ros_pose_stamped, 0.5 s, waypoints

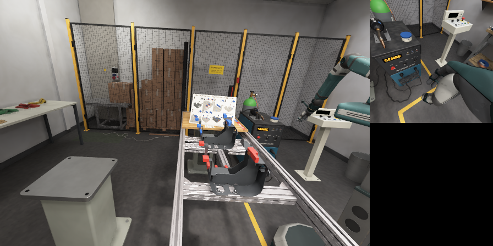R 633 -235 112, 33 40 -85, 33 -90 -29, 25, tips 15 27 124, 22 66 125, 4 67 125. Base. Camera -439 1169 517, 91 -25 -34, -24 -97 5
pose: {position: {x: 0.6332, y: -0.2352, z: 0.1117}, orientation: {x: -0.954, y: -0.134, z: -0.199, w: 0.181}}
gripper: {position: 0.0250}
thumb: {thumb_x: 0.0148, thumb_y: 0.0268, thumb_z: 0.1242}
index: {index_x: 0.0215, index_y: 0.0663, index_z: 0.1253}
middle: {middle_x: 0.0041, middle_y: 0.0673, middle_z: 0.1251}
base: {forward: 0.0000, left: 0.0000, turn_left: 0.000}

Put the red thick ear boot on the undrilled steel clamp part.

pose: {position: {x: 0.6338, y: -0.2343, z: 0.1111}, orientation: {x: -0.954, y: -0.134, z: -0.198, w: 0.181}}
gripper: {position: 0.0256}
thumb: {thumb_x: 0.0148, thumb_y: 0.0269, thumb_z: 0.1242}
index: {index_x: 0.0215, index_y: 0.0662, index_z: 0.1253}
middle: {middle_x: 0.0041, middle_y: 0.0678, middle_z: 0.1253}
base: {forward: 0.1395, left: 0.0077, turn_left: 0.115}
